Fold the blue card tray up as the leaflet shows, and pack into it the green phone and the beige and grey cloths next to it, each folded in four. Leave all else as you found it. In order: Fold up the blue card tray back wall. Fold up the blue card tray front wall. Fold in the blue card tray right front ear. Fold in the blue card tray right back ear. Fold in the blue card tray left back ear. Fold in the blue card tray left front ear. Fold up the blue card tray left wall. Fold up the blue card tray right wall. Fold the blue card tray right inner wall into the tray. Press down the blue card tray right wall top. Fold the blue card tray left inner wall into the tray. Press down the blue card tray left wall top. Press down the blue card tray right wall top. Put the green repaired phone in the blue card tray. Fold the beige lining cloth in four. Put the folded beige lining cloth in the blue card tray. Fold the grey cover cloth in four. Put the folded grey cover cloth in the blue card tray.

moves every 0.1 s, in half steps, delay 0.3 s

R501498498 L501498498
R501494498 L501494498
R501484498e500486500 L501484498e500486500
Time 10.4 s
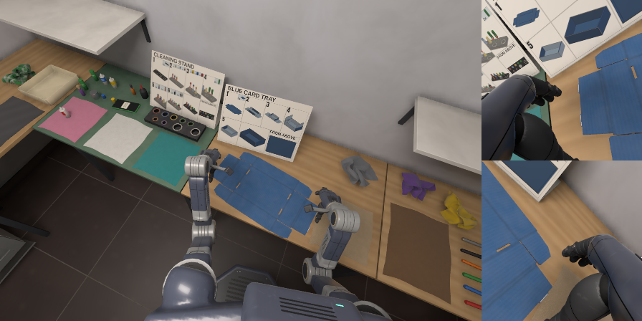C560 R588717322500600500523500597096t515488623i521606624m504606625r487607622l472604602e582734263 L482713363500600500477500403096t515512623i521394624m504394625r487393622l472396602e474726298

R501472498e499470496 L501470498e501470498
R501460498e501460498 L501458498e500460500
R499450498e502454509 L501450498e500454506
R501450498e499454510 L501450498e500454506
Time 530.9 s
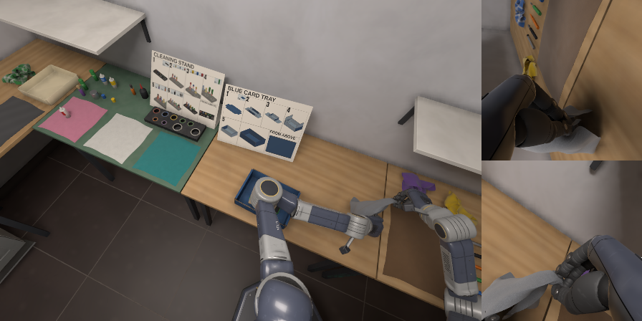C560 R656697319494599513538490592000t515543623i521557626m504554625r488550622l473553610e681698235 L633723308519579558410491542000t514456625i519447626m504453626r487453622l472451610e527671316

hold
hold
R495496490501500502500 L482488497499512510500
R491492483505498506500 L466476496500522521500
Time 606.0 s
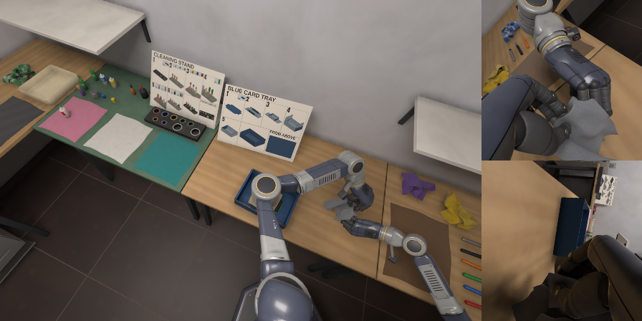C560 R624731314486561578402499482000t516545620i520557624m504556623r487556622l472558609e683708211 L619709321499600499416500555000t515456622i521443625m504445624r487448622l473446609e527665316

hold
Ri499492497l500498500
Rt502510496i499491497m500497499r500499500
hold
Rr500499500
Rl501499500
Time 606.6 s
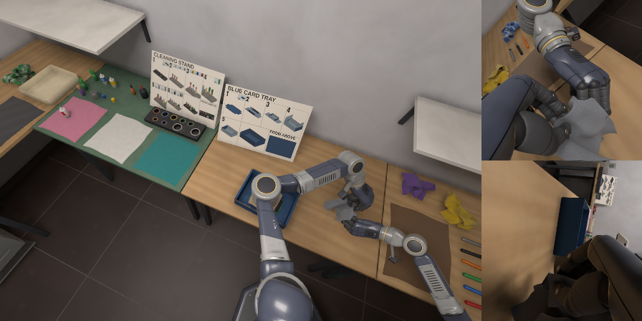C560 R624731314486561578402500482000t515546621i521556625m504555624r487553622l472555609e683708211 L619709321499600499416500555000t515456622i521443625m504445624r487448622l473446609e527665316

Ri499490497
Rr500499500
hold
Rt502511495m501497499l500499500
Ri500490496
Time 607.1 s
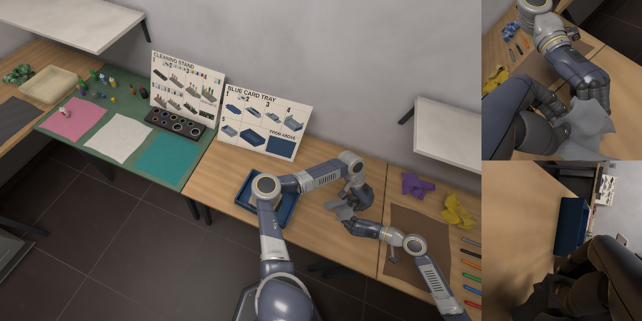C560 R624731314486561578402500482000t515545621i521556625m504555624r487552622l473554609e683708211 L619709321499600499416500555000t515456622i521443625m504445624r487448622l473446609e527665316

hold
Rm500497499
hold
hold
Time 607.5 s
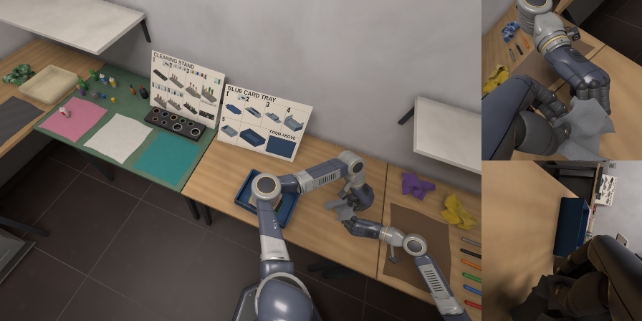C560 R624731314486561578402500482000t515545621i521555625m505555624r487552622l473553609e683708211 L619709321499600499416500555000t515456622i521443625m504445624r487448622l473446609e527665316

hold
Rt502512495r500499500
hold
hold
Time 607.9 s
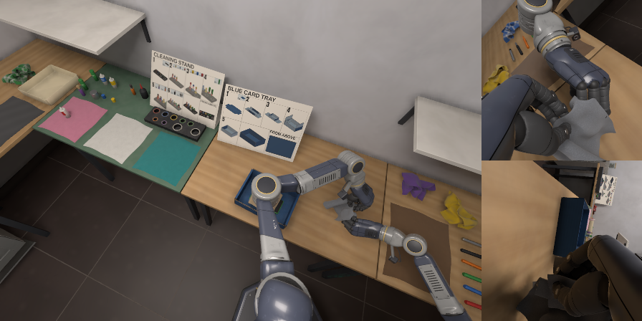C560 R624731314486561578402500482000t515545621i521555625m504554624r487552622l473553609e683708211 L619709321499600499416500555000t515456622i521443625m504445624r487448622l473446609e527665316

hold
hold
hold
hold
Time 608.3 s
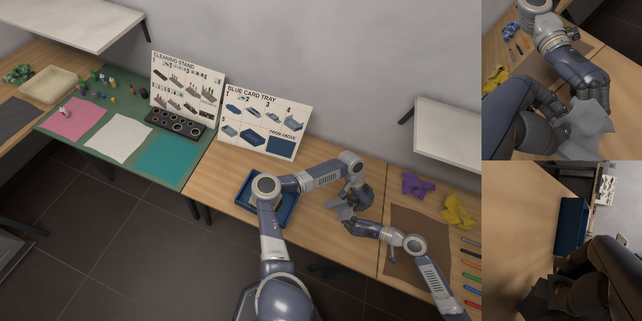C560 R624731314486561578402500482000t515545621i521555625m504554624r487551622l473553609e683708211 L619709321499600499416500555000t515456622i521443625m504445624r487448622l473446609e527665316

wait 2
L498496499
Rt502513495i499490496 L496494501t501493497i499508497m500501499r500498500l500498500
Rm500496499 L496494501t500505501i500500499m500495501r500492500l499492500
L496494499t500511502i500497500m500494501l499492500
Ri499489496m500496498 L496494499t500521502i500487500m500486501r501490500l501489500
Rt502513494m500496498l500499500 L494492500t500511502i500494501m500496501r500494500l501494500
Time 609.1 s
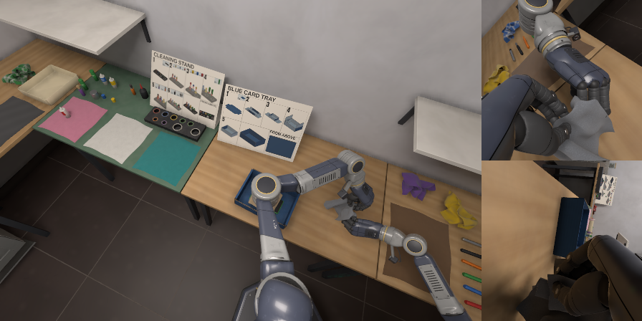C560 R624731314486561578402500482000t516546622i521556625m504555624r487551622l473553609e683708211 L619709321499600499416500555000t515456622i521443625m504444624r487446622l473444609e526664316

R502496499497502497500r500499500 L486486504502498499500t500511501i500491500m500492500r500491500l500491500
R505494497493504496500 L476480510505498497500t500504500i500497500m500497500e475488499
R509490497490508497500 L463474512507498496500t500504500i500496500m500495500r500494500l500494500e459482498
R513486498487512494500 L452472513510496495500
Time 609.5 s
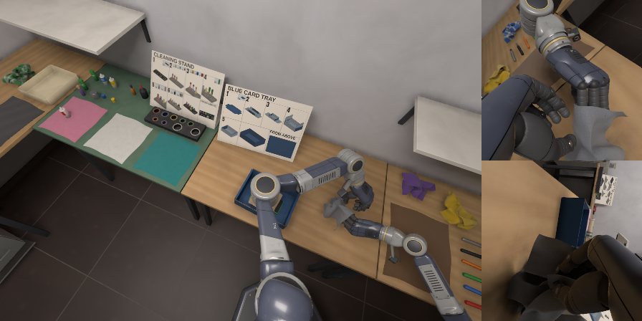C560 R625731314487562577401500483000t516546622i522556625m504554625r487551622l473552609e684707211 L617707322499600500416499554023t515472624i521434625m504434625r488435622l473433609e525664316

R515478500480514492500 L448478514514494494500r500498500
R513468504474518490500 L445488515519492491500
R514460508472520488500e526424554 L443500510519492491500e427502480
R516454511472522488500e520418558 L444512506519492491500e426506476
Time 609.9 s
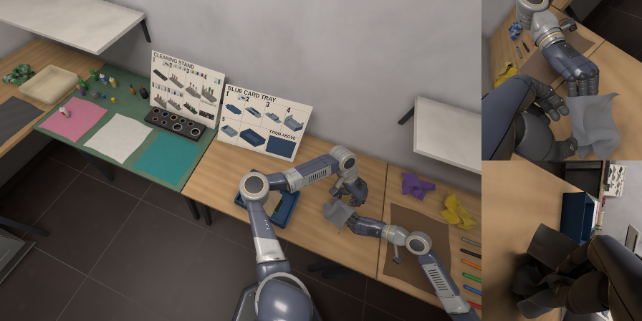C560 R628728314496571570400503491000t516546622i522556625m504554625r487550622l473552609e688701215 L608702325503600508414498552031t515476624i521430625m504430625r487430622l473428609e513661315

R515450513471522487500 L449520503522492490500e429510472
R512450514470522489500 L455524497522492490500e436518468
R507448517472522489500 L469524493521492492500e449518474
R507448519472522488500 L482524490521492492500e465510479
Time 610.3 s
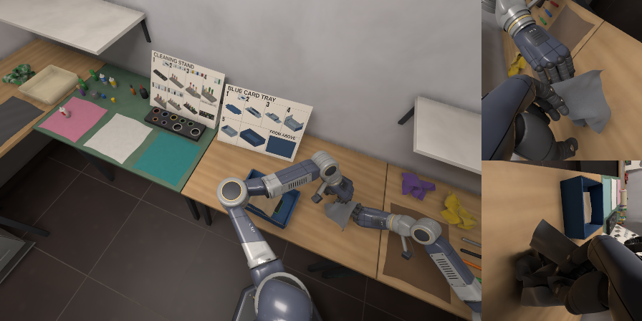C560 R632719316513584552401513505000t515546622i522556625m504554625r487550622l473552609e692684228 L596704328510596525411497546032t515476624i521430625m504430625r487429622l473428609e497662309

R504448520471522487500 L493522489521492492500
R502446521472522488500 L499516489522492490500
R501450519472522488500e457432560 L500518487520492489500
R502448520472522488500e452436556 L498520485519492491500
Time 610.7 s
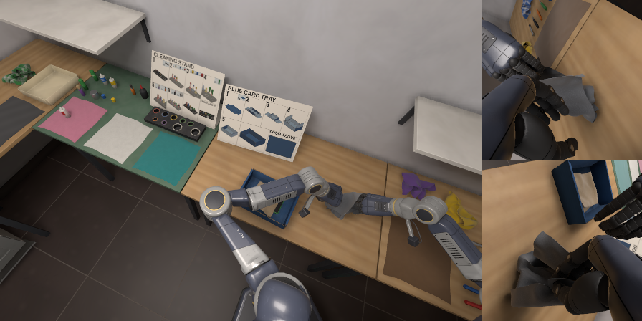C560 R634708320528591529405524518000t515546622i522556625m504554625r487550622l473552609e688668242 L592709327514590541408496539032t515476624i521430625m504430625r487429622l473428609e487664304

R504448522472520488500e443444556 L499522483521492492500
R504448522472520488500e435454556 L501522484522492490500
R503450518474520490500e436456547 L502520486519494491500
R504456514478518491500 L502518486517494493500
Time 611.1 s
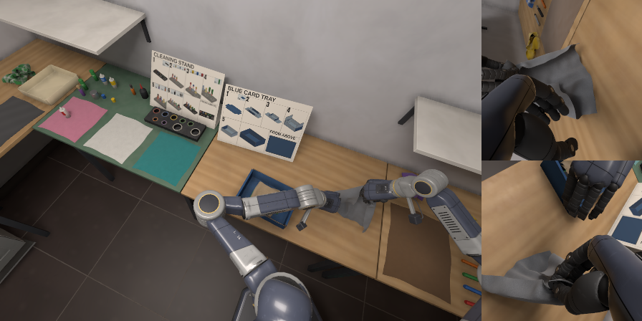C560 R635697324540592503411538526000t515546622i522555625m504554625r487550622l473552609e678654254 L592713325517582555406497533032t515476624i521430625m504430625r487429622l473428609e483666301

R505466510484512491500 L503512489514496494500
R505478506489508495500 L502508492509498497500
R504488501495504496500m501496498 L501504496504498499500
hold
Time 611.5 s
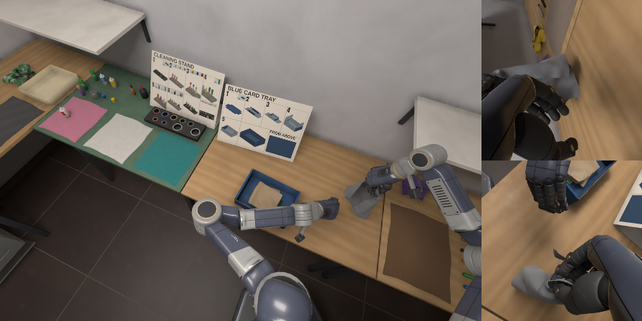C560 R636687327545587482418548530000t515546622i522555625m504554625r487550622l473552609e665646263 L593717323519573566404499529032t515476624i521430625m504430625r487429622l473428609e481677297

hold
hold
hold
hold
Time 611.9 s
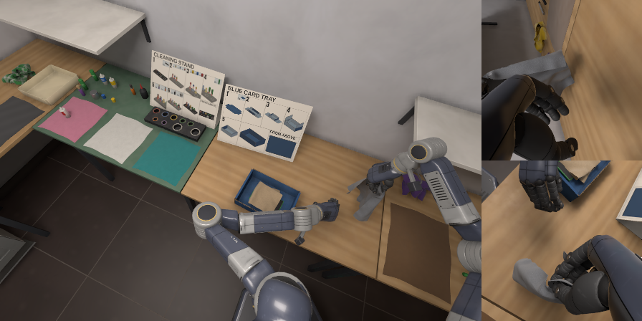C560 R637685327546586479419550530000t515546622i522555625m504554625r487550622l473552609e662645264 L593718323519571567404499528032t515476624i521430625m504430625r487429622l473428609e481679297

hold
L503498497
hold
hold
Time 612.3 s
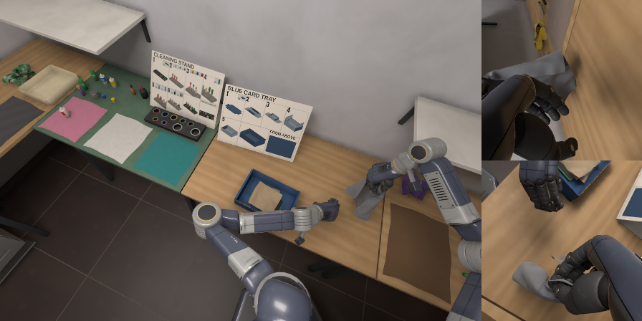C560 R637685327546586479419551530000t515546622i522555625m504554625r487550622l473552609e662645264 L593718323519571567404499528032t515476624i521430625m504430625r487429622l473428609e481679297

hold
R501498496
hold
hold
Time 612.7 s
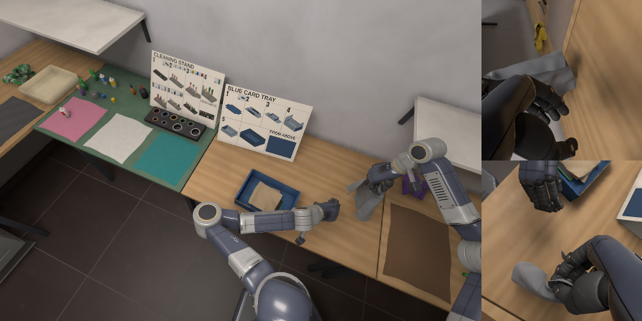C560 R637685327546586479419550530000t515546622i522555625m504554625r487550622l473552609e662645264 L593717323519571567404499528032t515476624i521430625m504430625r487429622l473428609e482679297

hold
hold
hold
hold
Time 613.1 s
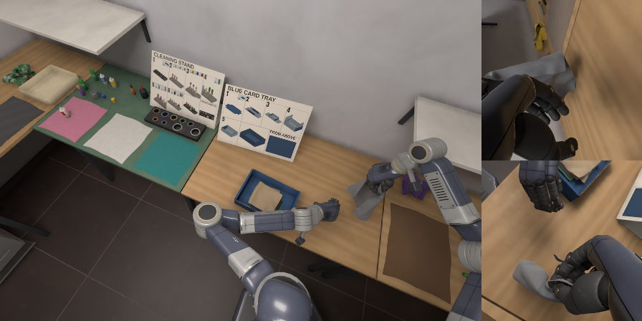C560 R637685327546586479419550530000t515546622i522555625m504554625r487550622l473552609e663645264 L593717323519571567404499528032t515476624i521430625m504430625r487429622l473428609e482679297

hold
hold
hold
hold
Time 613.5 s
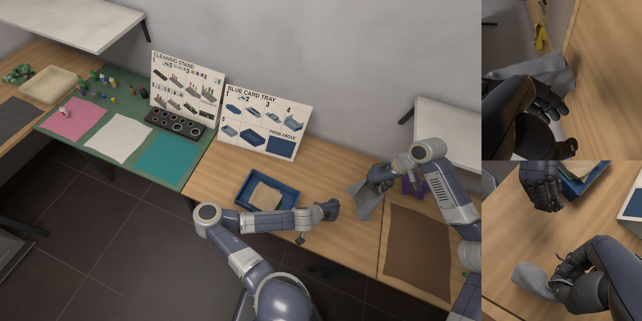C560 R637685327546586479419550530000t515546622i522555625m504554625r487550622l473552609e663645264 L593717323519571567404499528032t515476624i521430625m504430625r487429622l473428609e482679297

hold
hold
hold
hold
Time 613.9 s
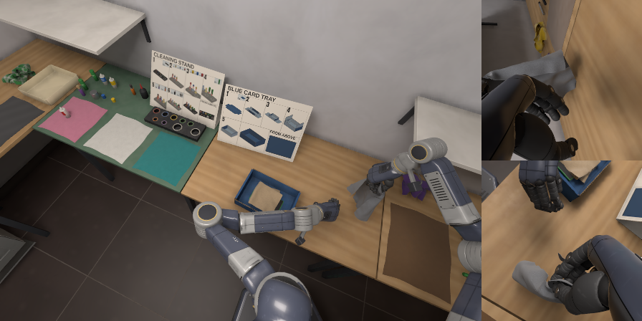C560 R637685327546586479419550530000t515546622i522555625m504554625r487550622l473552609e663645264 L593717323519571567404499528032t515476624i521430625m504430625r487429622l473428609e482679297

hold
hold
hold
hold
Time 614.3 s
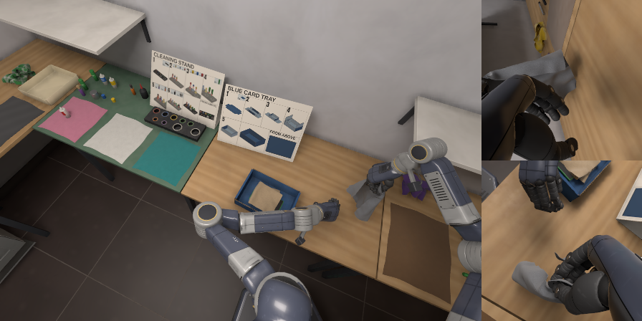C560 R637685327546586479419550530000t515546622i522555625m504554625r487550622l473552609e663645264 L593717323519571567404499528032t515476624i521430625m504430625r487429622l473428609e482679297

hold
hold
hold
hold
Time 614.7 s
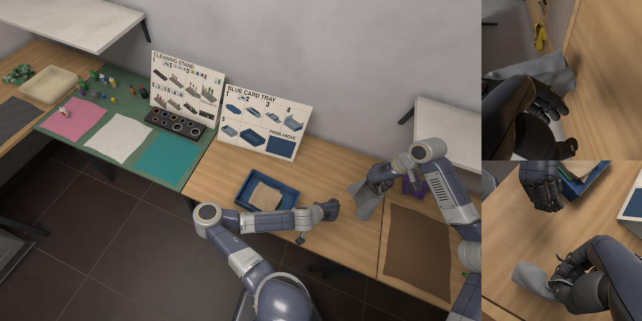C560 R637685327546586479419550530000t515546622i522555625m504554625r487550622l473552609e663645264 L593717323519571567404499528032t515476624i521430625m504430625r487429622l473428609e482679297

hold
hold
hold
hold
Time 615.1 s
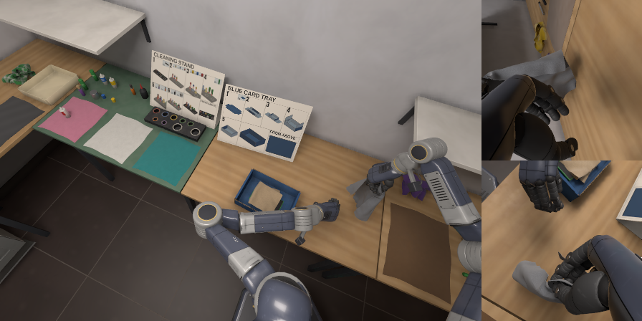C560 R637685327546586479419550530000t515546622i522555625m504554625r487550622l473552609e663645264 L593717323519571567404499528032t515476624i521430625m504430625r487429622l473428609e482679297

hold
hold
L507498496502502499500
L518496495506506500500
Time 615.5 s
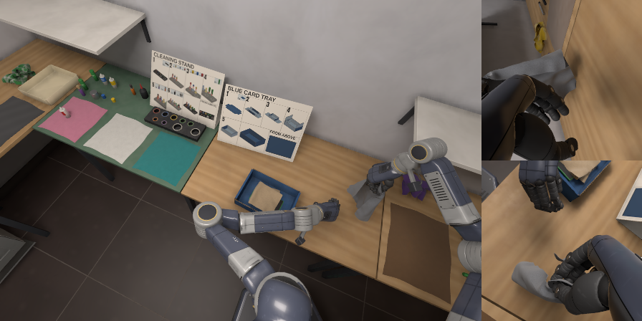C560 R637685327546586479419550530000t515546622i522555625m504554625r487550622l473552609e663645264 L593717323519571567404499528032t515476624i521430625m504430625r487429622l473428609e482679297

L530494492508510500500
L538492491511512499500
L543492490515514498500
L545494489515516498500m500501500r500501500
L545494489515516500500
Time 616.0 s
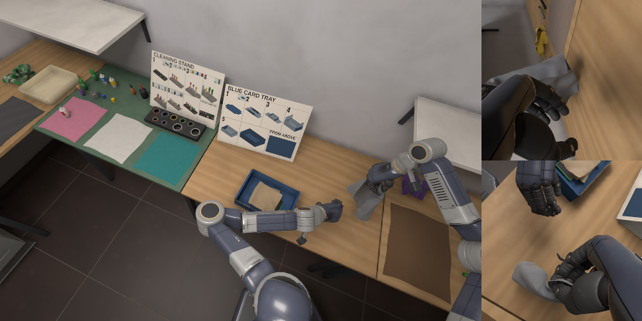C560 R637685327546586479419550530000t515546622i522555625m504554625r487550622l473552609e663645264 L597717322522569569405498532032t515476624i521430625m504430625r487429622l473428609e484680299

L545494490515516500500t500499500i500501500
L542496492515516498500
L539500495515516498500l500501500
L536500498513516498500
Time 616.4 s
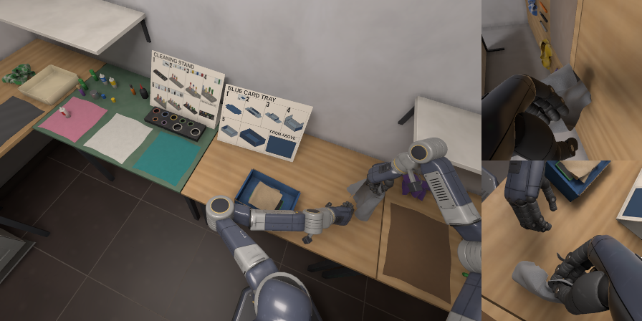C560 R637685327546586479419550530000t515546622i522555625m504554625r487550622l473552609e663645264 L608715320531560574410494543031t515477624i521430625m504430625r487430622l473428609e494681305

L534500504513512500500r500501500
L537500515511510499500t500495499i500502499m500502499l500501500
L538500526506508500500t501500500i501500500m500501500
L534500533504504499500t500500501i500500501
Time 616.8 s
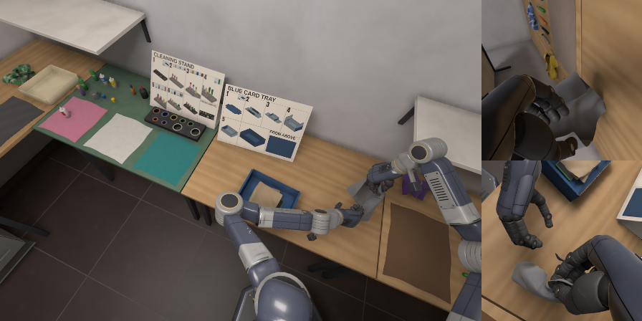C560 R637685327546586479419550530000t515546622i522555625m504554625r487550622l473552609e663645264 L617715320541552575416490553030t515476624i521431625m504431625r487430622l473428609e500681308

L528500533502504499500t500502501i500499501
L521502534
L515502532
L511500524
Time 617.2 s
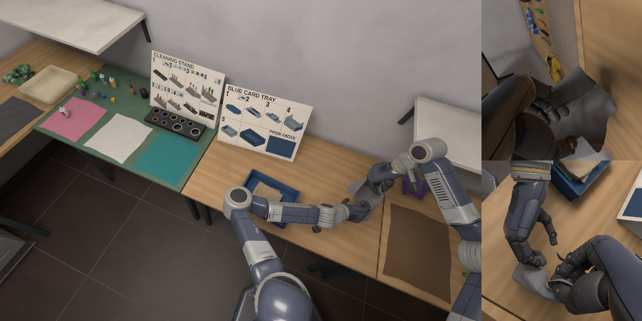C560 R637685327546586479419550530000t515546622i522555625m504554625r487550622l473552609e663645264 L625715327545548576418487556029t515475625i521431626m504431625r487431622l473429609e506676311

L507500517
hold
hold
hold
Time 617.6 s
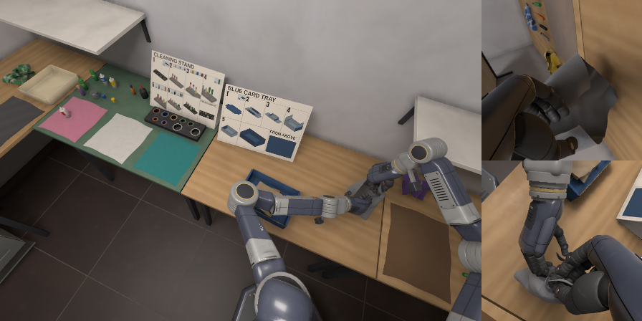C560 R637685327546586479419550530000t515546622i522555625m504554625r487550622l473552609e663645264 L629715333545548575419488557029t515475625i521431626m504431625r487431622l473429609e509672313

hold
hold
hold
hold
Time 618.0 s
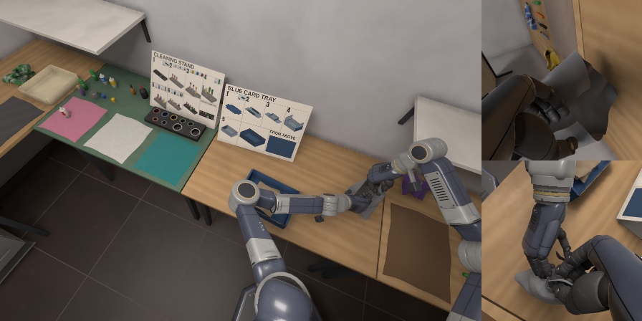C560 R637685327546586479419550530000t515546622i522555625m504554625r487550622l473552609e663645264 L629715334545548575419488557029t515475625i521431626m504431625r487431622l473429609e509671313

hold
hold
hold
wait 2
L498498499t500497500i500503500m500503500r500503500l500502500
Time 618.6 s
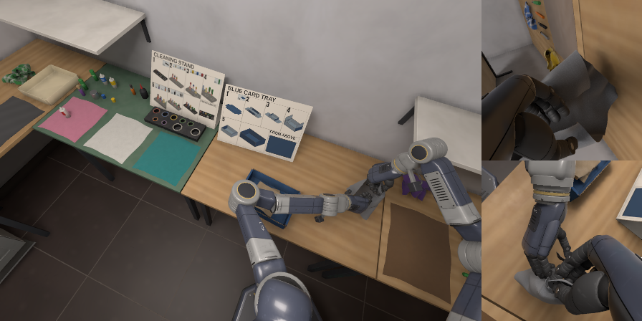C560 R637685327546586479419550530000t515546622i522555625m504554625r487550622l473552609e663645264 L629715334545548575419488557029t515475625i521431626m504431625r487431622l473429609e509672313

L496498499t500495499i500503499m500501500r500507500l500507500
L496498501t501488497i500507498m500503499
L496498501t500494500i500506500m500505500r500505500l500505500
L496498501t500498500i500503500r500503500l500503500
L496498499t499500501i500502501m500504500r500505500l500505500
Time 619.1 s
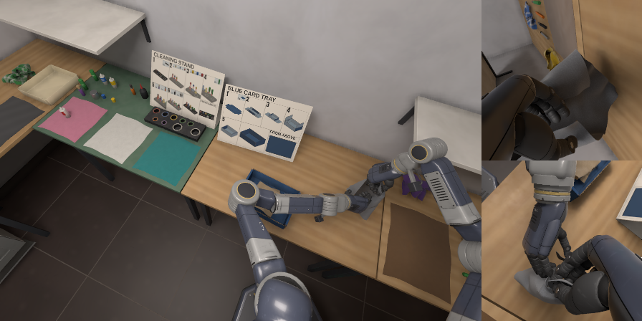C560 R637685327546586479419550530000t515546622i522555625m504554625r487550622l473552609e663645264 L628715334545548575419488557023t515472624i521434625m504433625r487435622l472433609e509671313

L496498499t499497500i500504500m500505500r500504500
L498498501m500505500r500505500l500506500
L498500501t500496500i500505500m500505500r500505500l500506500
L496500499t500496500i500505500m500505500r500506500l500506500
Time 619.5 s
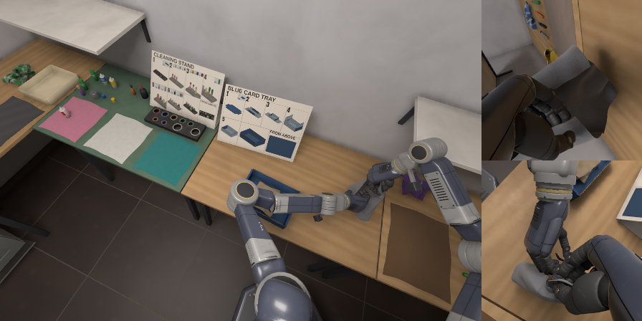C560 R637685327546586479419550530000t515546622i522555625m504554625r487550622l473552609e663645264 L627715335545548575419488557013t515467624i521439625m504438625r487441622l472439609e508670313

Li500505500m500505500r500506500l500506500
Lt500496500i500506500m500505500r500506500l500506500
L501498498t500496501i500505500m500505500r500505500
Lt500496500i500506499m500505500
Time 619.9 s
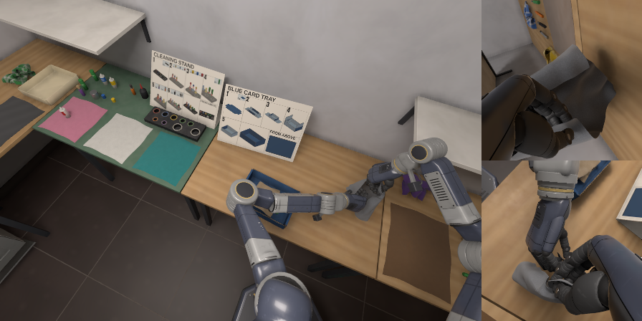C560 R637685327546586479419550530000t515546622i522555625m504554625r487550622l473552609e663645264 L627715335545548575419488557002t515462624i521445626m504445625r487447622l472446610e507670313

Lt500493499i500506498m500506499
Lt501492499m500505499
Lt502488497i499507498m500503498
Lt503480493i498510496m501505497
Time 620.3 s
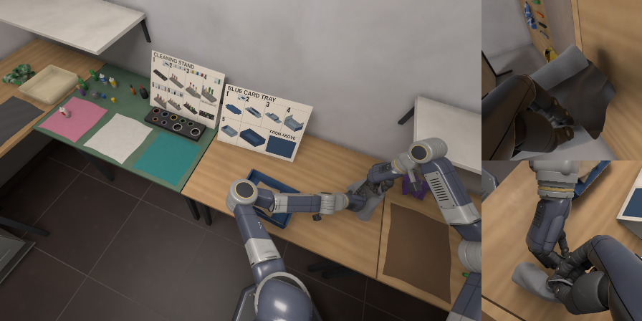C560 R637685327546586479419550530000t515546622i522555625m504554625r487550622l473552609e663645264 L627715335545548575419488557000t514461626i522448626m504448626r487453622l472451610e508670313

Lt504475489i498514494m501508495
hold
hold
Lt504475490
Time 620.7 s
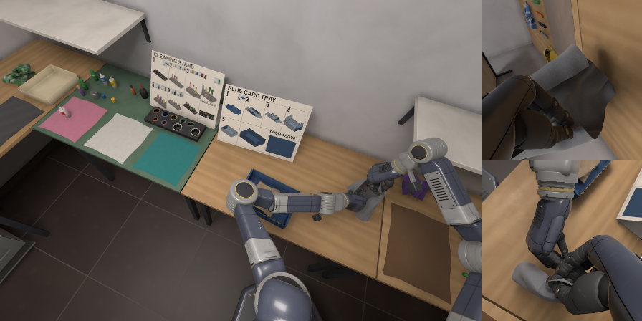C560 R637685327546586479419550530000t515546622i522555625m504554625r487550622l473552609e663645264 L627715335545548575419488557000t514461626i521451625m504449627r487453622l472451610e508670313

Lt504476490e497520497
Li495509496e497548491
Le495554488
Le500558485
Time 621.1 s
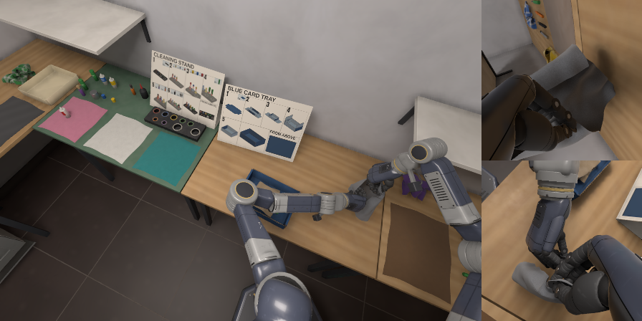C560 R637685327546586479419550530000t515546622i522555625m504554625r487550622l473552609e663645264 L627715335545548575419487557000t514458625i525454624m504449626r487453622l472451610e507672312

Li498511495e503564482
Le507568477
Le509564476
R501500496500496500500 L494498500502500501500e503538482
